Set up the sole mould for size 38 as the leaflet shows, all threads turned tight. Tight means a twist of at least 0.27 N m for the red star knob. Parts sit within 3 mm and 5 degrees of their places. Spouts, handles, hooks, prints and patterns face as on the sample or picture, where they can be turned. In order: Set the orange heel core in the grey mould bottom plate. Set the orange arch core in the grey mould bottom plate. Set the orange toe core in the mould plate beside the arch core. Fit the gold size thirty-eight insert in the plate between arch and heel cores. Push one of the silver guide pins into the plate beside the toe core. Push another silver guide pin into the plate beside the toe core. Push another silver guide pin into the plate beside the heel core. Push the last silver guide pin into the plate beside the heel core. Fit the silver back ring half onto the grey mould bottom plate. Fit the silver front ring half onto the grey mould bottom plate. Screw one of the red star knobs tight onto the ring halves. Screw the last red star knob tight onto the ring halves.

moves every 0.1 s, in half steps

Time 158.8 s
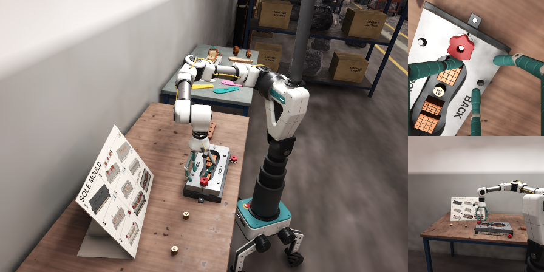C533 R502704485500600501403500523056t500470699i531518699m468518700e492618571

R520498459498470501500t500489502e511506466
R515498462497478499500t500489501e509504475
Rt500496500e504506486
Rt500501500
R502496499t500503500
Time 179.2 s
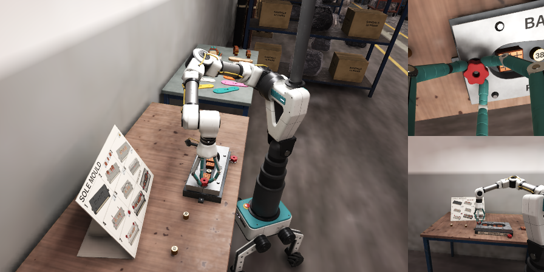C533 R510705477500600500581500558029t500479698i520502698m491520698e498608562

R503496498500520500500t501523492i464501488m512462488
R504496495t501523492i466504489m513459487
Rt501523492i466506490
Rt501523492i466507490
Rt501512497i484500496m508479495
Rt500499500i500499500m500499500
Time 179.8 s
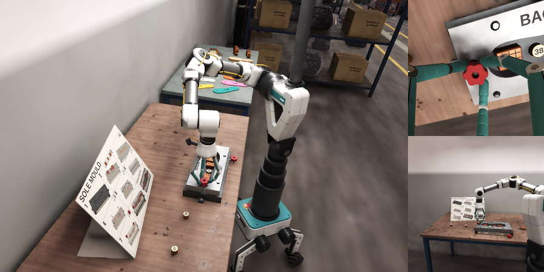C533 R510705478500600500584500554029t500479698i519501698m491521698e499607562

Rt500499500i501500500m499500500
Rt500499500i500502500m498500500
R503496498t500499500i500502499m497500500
Rt500498500i500502499m497500500
Rt500493500i504509500m490499500
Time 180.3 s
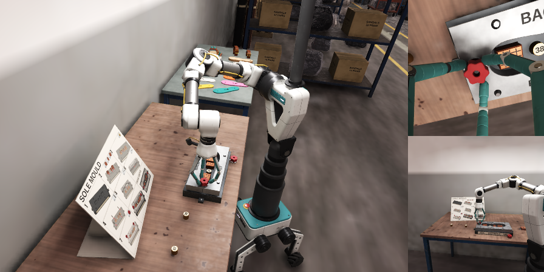C533 R510705477500600500584500554036t500476699i523503698m487522698e499607562

Rt500494501i504510501m489496501
Rt500497501i503511501m491495501
Ri500505501m495495501
R502492499
R502478499
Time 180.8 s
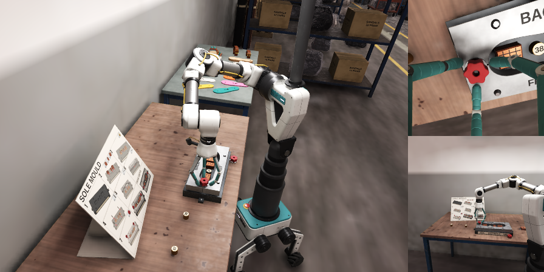C533 R510704477500600500584500554046t500471700i526515699m475515700e499607562

R502464499t500499500
R502456499
R506456503500494500500
R511462512500486500500
R522468527502470499500
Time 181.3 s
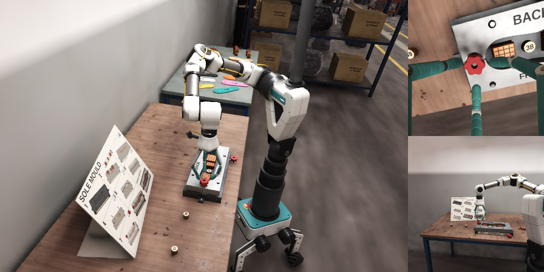C533 R511696478500600500582500558046t500470700i526515699m475515700e499603564

R532476544503452496500
R542482559504434495500
R550488568504424495500
R552490572507418496500m500499500
R554492573508416498500e488496539
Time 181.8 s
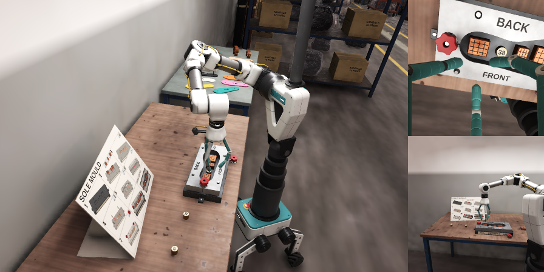C533 R519693492502600503544496590046t500470700i526515699m475515700e496602573

R555494574508414498500e490496535
R555496574508414498500e491498533
R555498574509414500500e492500527
R554500575509414500500e492500527
R555502574508414502500
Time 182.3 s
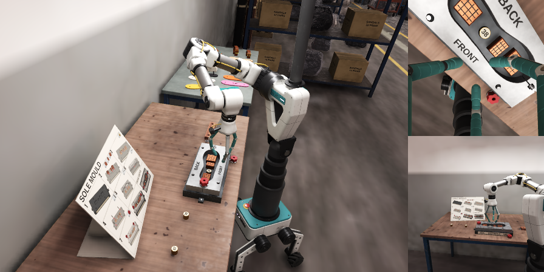C533 R529693506499600509488491599046t500470700i526515699m475515700e495600579

R556504576508416502500
R556508576508416502500
R556510576508416502500
R556516576506414503500
R556520576506414506500e497500511
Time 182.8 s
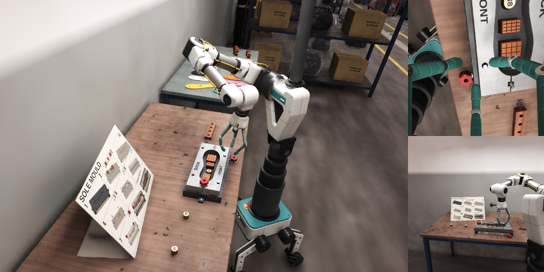C533 R540695523490599510433486573046t500470700i526515699m475515700e494601583

R556528576506418506500e497502504
R552538572506422506500e498504497
R546552561505432504500
R535570547504448503500
R524566530501466502500
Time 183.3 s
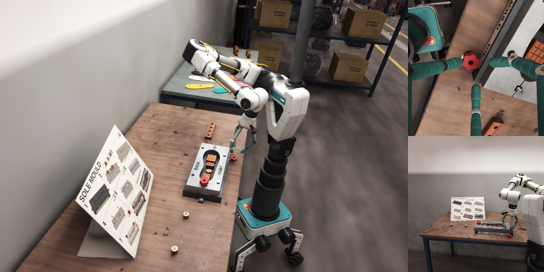C533 R550706538482598505405481524046t500470700i526515699m475515700e494603580

R513544515
hold
hold
hold
hold
R502508499t500502499i497499499m503498499
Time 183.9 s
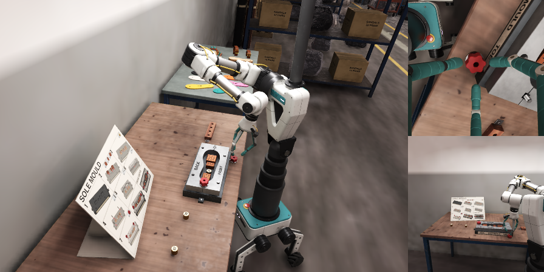C533 R551710539481598503404481520046t500470699i526515699m475515700e493606578

R502520499t500508498i491495498m510494497
R501536502503500501500t500502500i497499500m503498500
R501546502t500498501i502501501m497502501
R500546500
R502538499
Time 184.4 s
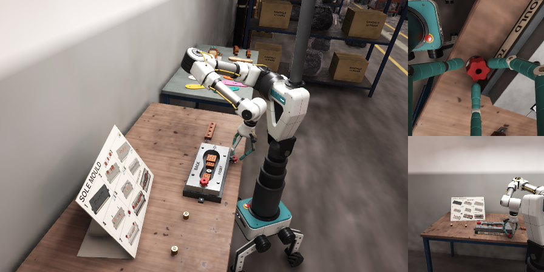C533 R550718540481598505404481520042t500472699i524514699m476514699e492611575

R502522499
hold
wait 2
R503500501t500503500i498499500m502499500
R503500501499498498500t500502500
R504500500498498492500t500507499i491495498m509495498
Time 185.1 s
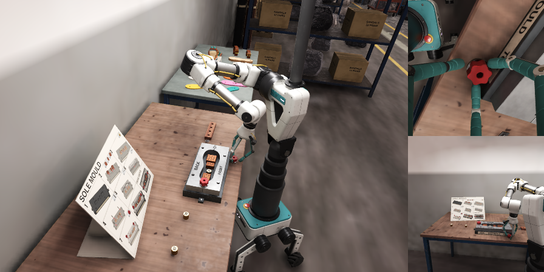C533 R550720540481598504404481519039t500474699i523513699m477513699e492613574

R503498498496496484500t500501500i500499500m501500500
R503498498494496478500t500505499i493496498m507496498
R502498499495496475500t500510497i485492495m515492495
R502500499494498478500t500513496i481490494m519490494e480522582
R502500499497498483500t500497501i500502501m500502501
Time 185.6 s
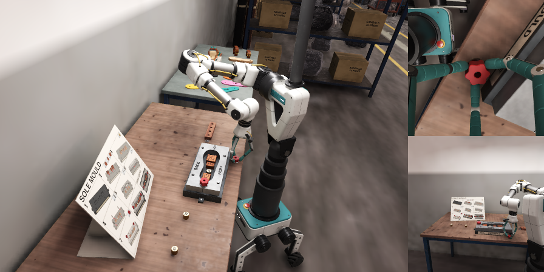C533 R551720539496600501402496517030t500480698i520510698m480510698e488617588

R502500499499498489500t500495502
Rt500495502i501503501
Rt500498501i500502501
Rt500501500
Ri499499500
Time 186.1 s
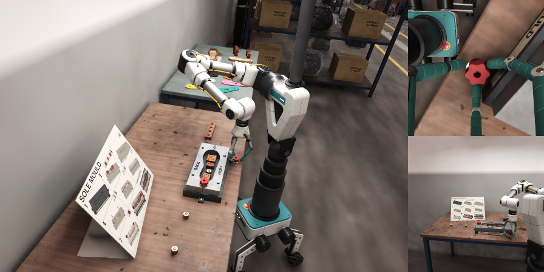C533 R552721539500600500401500517036t500476700i521513700m479512700e487618592

hold
Rt500506500i495496500m504497500
Ri495497500
Rt500502499i498499499m501499499
Rt500507497i490494496m510494496
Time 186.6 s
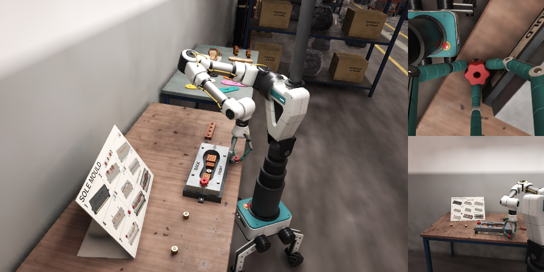C533 R551721539500600500401500517033t500478700i520512700m479512700e487618592

Rt500513495i482490493m518490493
Rt500517494i478487491m522487492
Rt500516495i478488492
Rm522487492
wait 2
R502462499
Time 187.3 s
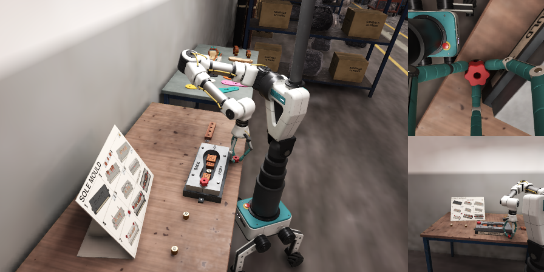C533 R551721539500600500401500517030t500481699i519511699m481512699e487618592

R503426498
R503392498
R503386501e514432549
R488402502t500514496i478489492e512444562
R467428507500502500500
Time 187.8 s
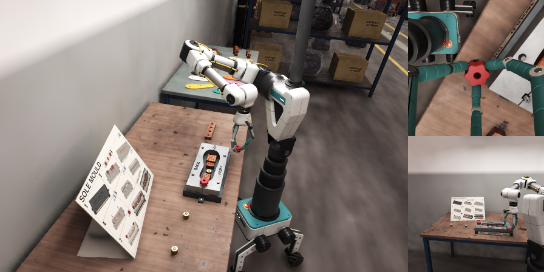C533 R551702539500600500401500517030t500481699i519511699m481512699e489607599

R439458514
R411478520500504500500
R394494523
R390504525501504502500
R408510520e507528581
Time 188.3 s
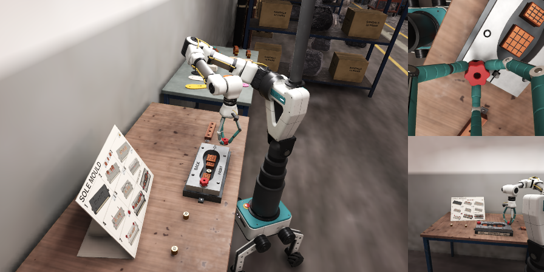C533 R533697543501600499402501519030t500481699i518511699m480512699e490610620

R434510514e507518553
R464506506501502502500i477490492e504510532
Re503504517
R497500499
hold
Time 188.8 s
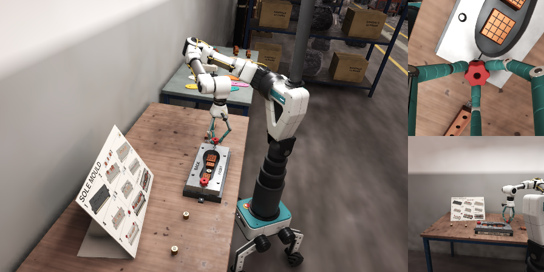C533 R524699545500600500402500520030t500481699i518511699m480512699e491612626

hold
hold
R505506497m523489492
R507514496
R509518495
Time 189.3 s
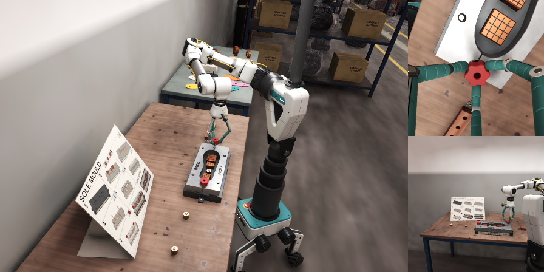C533 R524699545500600500402500520030t500481699i518511699m480512699e491612626

R507514496
R503512498
R502512499
R502512499
R500510500500508500500
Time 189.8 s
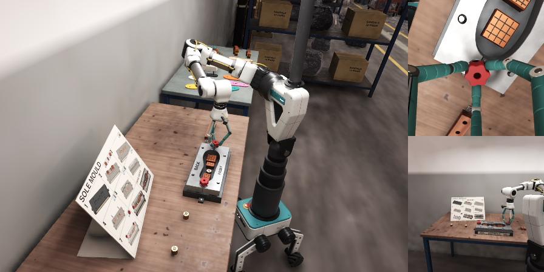C533 R524703545500600500402500520030t500481698i518511699m480512699e490614625

R503506501500546500500
R502502499500590500500e504490507
R502500499500622500500
R502500499500636500500i477491492m523487492
R503500501500642500500e506486506
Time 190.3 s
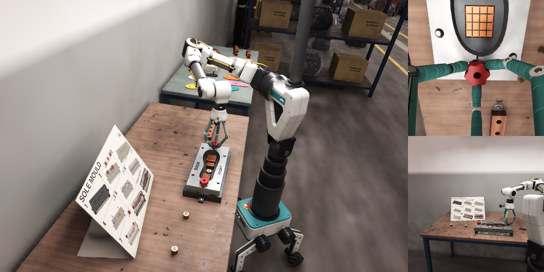C533 R524704545500600500424500565030t500481699i519511699m481512699e490612625

R503500501500642500500
R503500501500642500500
R504500500500642500500i476492492m521487492e506480503
R505500502500642500500
R507500501500636500500
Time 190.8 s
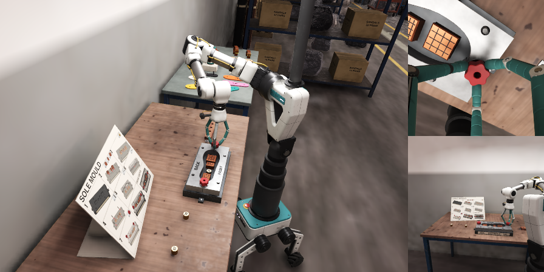C533 R523704545500600500527500596030t500480699i519510699m481512699e492608624

R507500501500596500500
R507500501500552500500i475493492m522487492
hold
hold
hold
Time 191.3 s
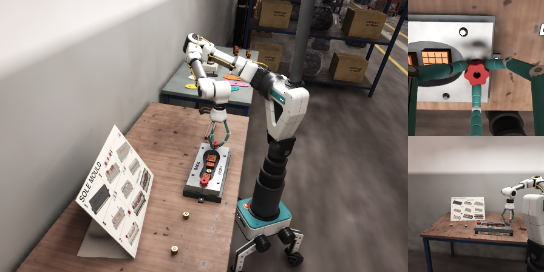C533 R523704545499600500565500576030t500480699i519510699m482512699e492607624

hold
R512494505t500507498i487497496m511493496
R515492510t500501500i500500501m500500501
R519492517t500499500i501501500m499501500
R522492522i501502500m499502500
R512494530500490500500t500503499i502502500m498502500
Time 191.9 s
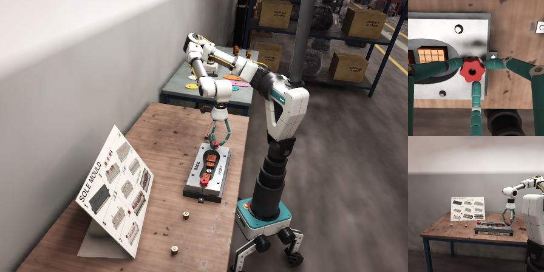C533 R525703547499600500565501576038t500470701i520511699m481512699e493606626

R503496537500480500500t500506498i503502500m497502500e514508549
R497498543502472499500t500503498i507505500m492504500
R497498543502468499500t500501497i510506500m489506500
R505498541502468499500m492504500
R511498535500468500500
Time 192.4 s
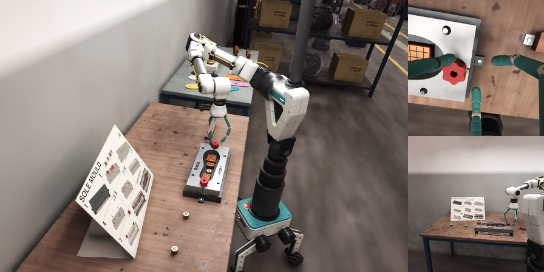C533 R524703555500600500552501586062t500458699i531517700m470518699e495608635

R516498528500468500500t500508499i501501500
R523498521502466499500t500509499
R531498510502464499500t500509499
R532498500502464499500t500504500
R526498490500464500500e498500492
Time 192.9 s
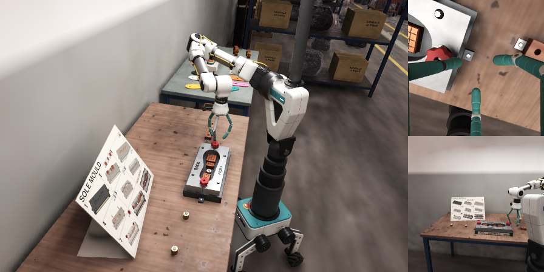C533 R527703560500600500532500595055t500470698i531518700m469518699e496610639

R520498482500466500500t500497501e495498487
R512498477500468500500t500495501e495494482
R505498472500468500500t500493501e492500482
R496498468500470500500t500491501
R488498466498470501500t500490502
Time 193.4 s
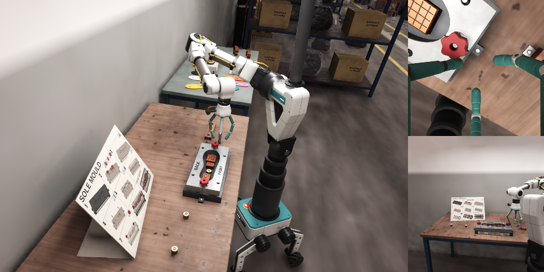C533 R530703556500600500511500599054t500471698i531518700m469518699e494609633

R477498467498470501500t500489502
R468498472498470501500t500490501
R459498480501470502500
R457498489501470502500
R460498497501470502500t500502500
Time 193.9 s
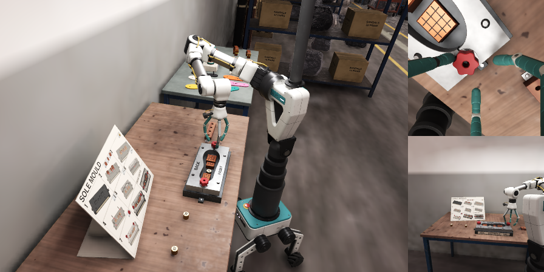C533 R524703551500600500489500599064t500457700i531518700m469518699e493610631

R463498504498470501500t500504500
R467498511500470500500t500505500
R471498518500470500500t500506500
R480498525501470502500t500508499
R488498527501470502500t500510499e514506541
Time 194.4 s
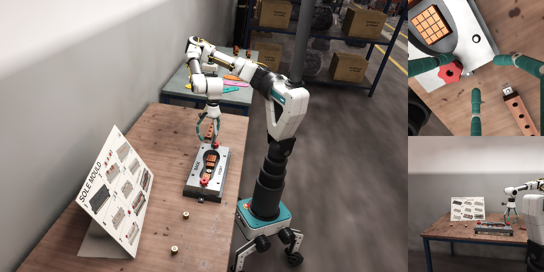C533 R516703552500600500465500594064t500456700i531518700m469518699e494613637

R500498528500470500500t500511499
R510498526502468499500t500509499
R524500523502466499500t500508499
R529498516500466500500
R527498503500468500500t500497500
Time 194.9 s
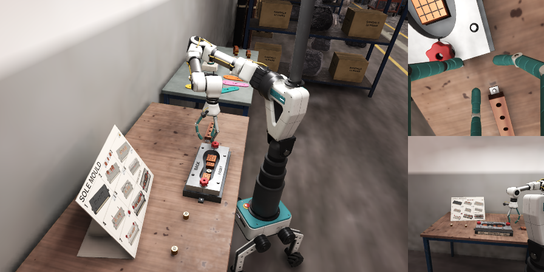C533 R515703557499600500448500585055t500471699i531518700m469518699e496614642

R525498495500468500500t500495500
R525498484502470499500t500493501
R522498474500470500500t500492501
R517498465500470500500t500490502e488494470
R510498460500470500500t500489502
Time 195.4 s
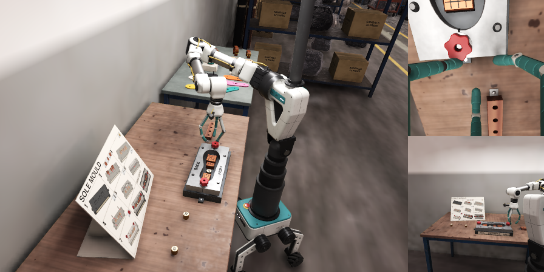C533 R521704556500600500428500570056t500469699i531518700m469518699e494614637

R501498456500470500500t500490501
R490498453498472501500t500491501
R483498457498472501500
R477498463498472501500t500501500
R473498472500472500500t500504500
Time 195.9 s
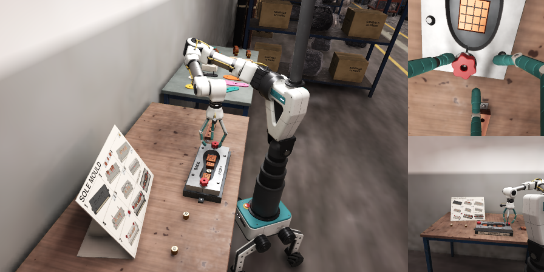C533 R519704547500600500415500552064t500457700i531518700m469518699e491614629

R470498480500472500500t500505500
R468498488500470500500t500505499
R469498497501470502500t500507499
R470500508501470502500t500509499
R477500515501470502500t500510499e506504527
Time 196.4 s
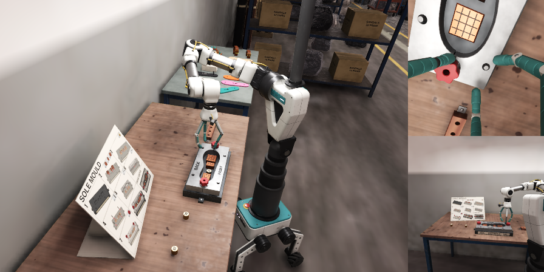C533 R512704544500600500406500533062t500459700i531518700m469518699e491616629

R485500522500470500500t500509499
R496500530502468499500t500509499
R506498531502466499500t500502499
R513498523500466500500t500498500
R520498512501468502500t500496500
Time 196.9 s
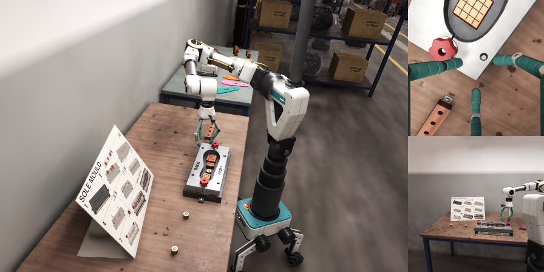C533 R510704549500600500401500511055t500471698i531518700m469518699e492617635

R528498505501470502500t500494501
R533498498500470500500t500492501
R537498488500470500500t500490502
R537498477500470500500t500488502
R533498470500472500500t500489502e491494468
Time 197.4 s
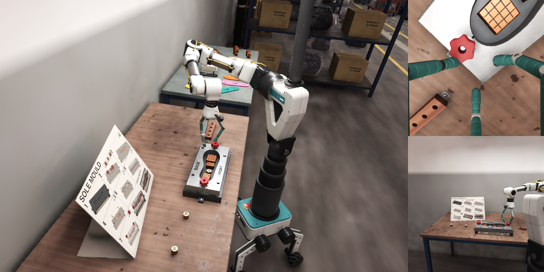C533 R515704550500600500401500488058t500466699i531518700m469518699e492617633

R524498473500482500500t500492501
hold
Rt500501500
Rt500503500
Rt500504500
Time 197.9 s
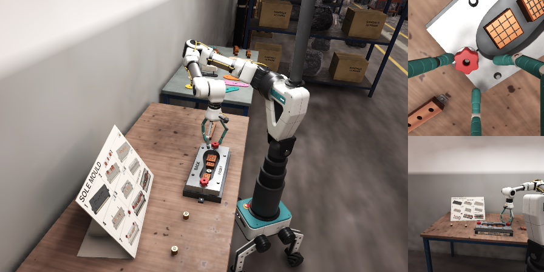C533 R518704546500600500402500480064t500457700i531518700m469518699e491616629

R501498497t500505500
R503498489500494500500t500506499
R508498477500486500500t500507499
R508498466500476500500t500508499
R504498459500472500500t500509499
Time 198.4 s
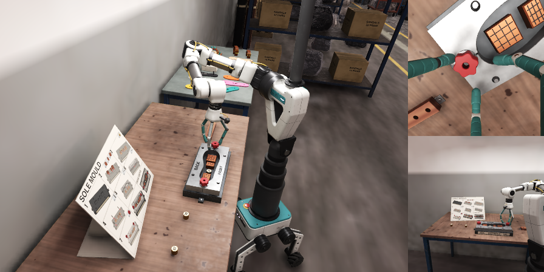C533 R519704544500600500404500473063t500459700i531518700m469518699e490616626

R497498458500470500500
R492498461498470501500t500511498
R483498466499470503500
R478498473499470503500t500512498
R472498483501470502500t500512498
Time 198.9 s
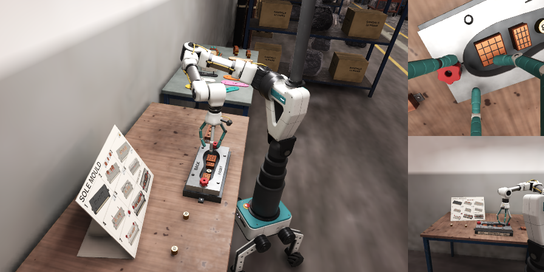C533 R517704536500600500411500454059t500464699i531518700m469518699e488617619

R474498494500470500500
R474498507500468500500e504502519
R482498513500468500500t500497501e504500523
R490498515501468502500t500493502e503504521
R498500517501470502500t500491502e503510521
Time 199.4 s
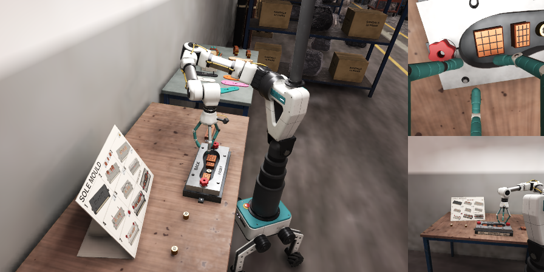C533 R512704537500600499424499435054t500471698i531518700m469518699e488617621

R509498520502470499500t500491502e503508526
R517498522502470499500t500491501
R528498521502468499500t500489501
R537498516500470500500t500488501
R543498508500470500500t500488501
